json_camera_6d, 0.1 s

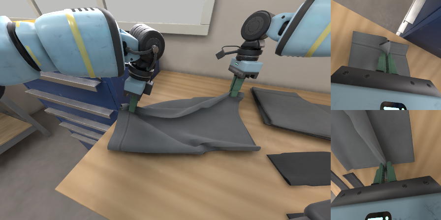R 269 -69 438, -2 83 55, 9 -55 83, 9. L -115 -9 392, -33 75 57, 7 -59 81, 4. Base. Head -9 43. Camera 1132, 0 -73 -68
{"right": {"position": [0.269, -0.069, 0.438], "rotation": [-0.996, -0.066, 0.066, 0.091, -0.547, 0.832], "gripper": 0.009}, "left": {"position": [-0.115, -0.009, 0.392], "rotation": [-0.941, -0.306, -0.144, 0.068, -0.588, 0.806], "gripper": 0.004}, "base": [0.000, 0.000, 0.000], "head": [-0.149, 0.750]}

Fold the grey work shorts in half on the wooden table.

{"right": {"position": [0.269, -0.069, 0.439], "rotation": [-0.996, -0.065, 0.066, 0.091, -0.544, 0.834], "gripper": 0.005}, "left": {"position": [-0.115, -0.009, 0.393], "rotation": [-0.941, -0.306, -0.144, 0.067, -0.586, 0.808], "gripper": 0.001}, "base": [0.000, 0.000, 0.000], "head": [-0.149, 0.750]}
